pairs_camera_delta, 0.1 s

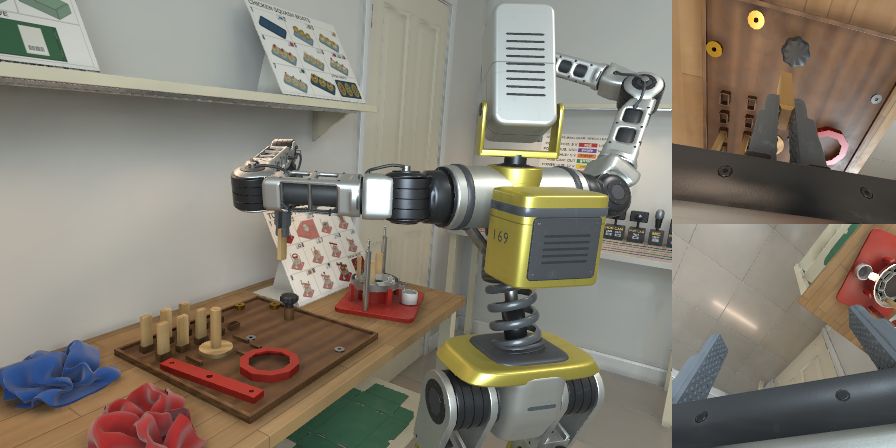R 502 -238 1317, -4 98 20, -97 1 -26, 110. L -140 20 1265, -4 98 19, 82 14 -56, 11. Base. Camera 522, 4 -98 -20

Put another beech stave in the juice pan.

R: position x=+0 y=+0 z=+0 | L: position x=+56 y=-13 z=+25 rotation rx=+0.0 ry=+0.4 rz=+0.1 grip=-11 | base forward=+0 left=+0 turn_left=+0.0
